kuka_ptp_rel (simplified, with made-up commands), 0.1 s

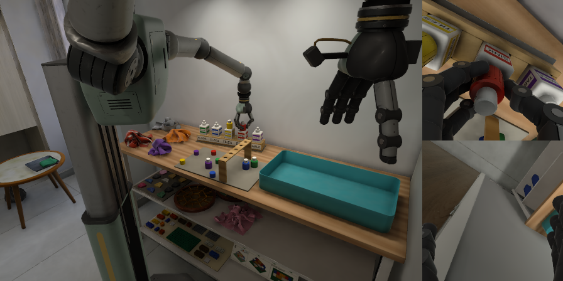R joints -26 141 25 99 -69 42 40, 516 -383 511, 0 0 -100, 0 100 0, 126, tips 0 -75 145, 23 74 147, 0 74 147, -23 74 147. L joints 82 68 -118 61 -57 14 -96, 458 640 132, 0 -1 -100, 100 -6 0, 29, tips 0 18 144, 23 -13 144, 0 -28 148, -23 -8 143. Torso joints 926. Base. Camera 289 -753 670, -2 91 -41, 100 0 -5

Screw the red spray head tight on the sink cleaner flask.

L: PTP_REL {A1 0.10, A2 0.22, A3 0.00, A4 0.32, A5 0.08, A6 -0.19, A7 -0.51}
L: GRIP(13.7)
